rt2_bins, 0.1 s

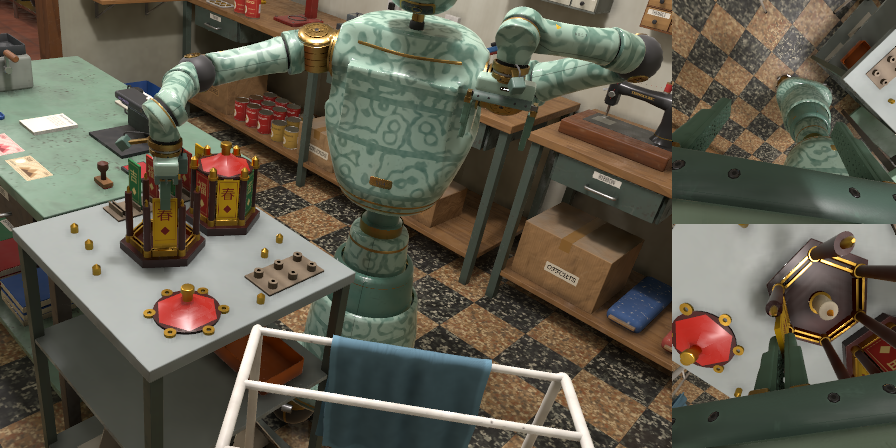R 532 -395 157, 0 0 -100, -84 -55 1, 4. L 353 239 408, 0 0 -100, 0 -100 0, 110. Base. Camera 1612 238 852, -85 -20 -50, -30 95 13

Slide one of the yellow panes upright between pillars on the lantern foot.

0 128 128 126 128 128 128 254 128 128 128 128 128 128 0 128 128 128
